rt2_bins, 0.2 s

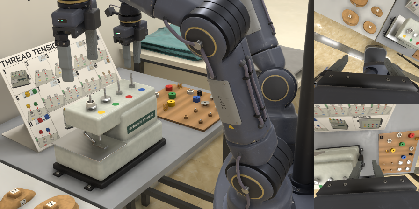R 509 -317 226, 0 0 -100, -34 -94 0, 34. L 424 222 430, 0 0 -100, 0 -100 0, 110. Base. Camera -12 1118 808, 27 -86 -43, -96 -28 -3

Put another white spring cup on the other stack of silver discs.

0 125 100 102 128 128 128 175 128 128 128 128 128 128 0 128 128 128
